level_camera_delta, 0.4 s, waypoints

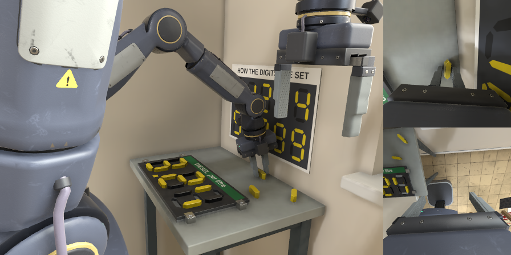R 170 82 382, 0 100 0, 44 0 -90, 110. L 218 344 801, 23 97 11, 95 -25 18, 23. Base. Camera 360, 0 25 97, 100 0 0

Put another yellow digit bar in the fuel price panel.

R500500500 L500501500500500500477 B500500500
